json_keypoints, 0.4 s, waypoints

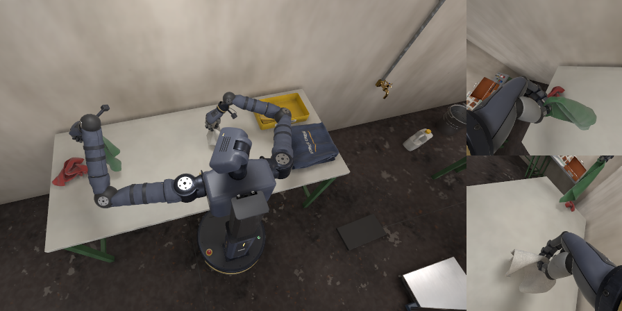R 484 4 984, 0 0 -100, -18 98 0, 5, tips 17 39 123, 21 58 125, 5 59 125, -13 54 121, -28 56 109. L 420 609 1206, 5 7 -100, -63 -77 -9, 2, tips 18 -41 123, 21 -60 126, 4 -56 125, -13 -52 122, -27 -55 109. Base. Camera -368 184 2170, 47 -18 -87, -28 -96 5
{"right": {"points": [485.0, 3.8, 1103.8, 486.6, -8.5, 983.8, 482.2, 15.8, 983.8], "thumb": [16.6, 38.8, 123.0], "index": [21.4, 58.5, 125.1], "middle": [4.5, 58.6, 124.8], "ring": [-12.6, 54.0, 121.3], "little": [-28.1, 55.7, 109.4]}, "left": {"points": [413.9, 600.0, 1325.3, 413.3, 600.2, 1204.8, 427.1, 617.1, 1206.7], "thumb": [17.7, -41.1, 122.6], "index": [20.9, -59.7, 125.8], "middle": [3.9, -56.4, 124.6], "ring": [-12.7, -52.3, 121.7], "little": [-27.2, -54.6, 109.3]}, "base": [0.0, 0.0, 0.000]}

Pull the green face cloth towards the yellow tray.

{"right": {"points": [485.1, 3.6, 1103.8, 486.3, -6.4, 983.8, 482.7, 13.5, 983.9], "thumb": [17.0, 50.8, 118.6], "index": [20.8, 49.7, 122.1], "middle": [4.2, 54.8, 123.0], "ring": [-12.6, 55.1, 122.0], "little": [-28.0, 55.6, 109.4]}, "left": {"points": [457.1, 546.8, 1332.2, 458.0, 547.3, 1211.8, 472.5, 560.9, 1213.6], "thumb": [17.0, -52.0, 118.3], "index": [20.4, -48.8, 121.9], "middle": [4.3, -52.6, 123.3], "ring": [-12.7, -52.2, 121.7]}, "base": [0.1, 0.0, 0.001]}
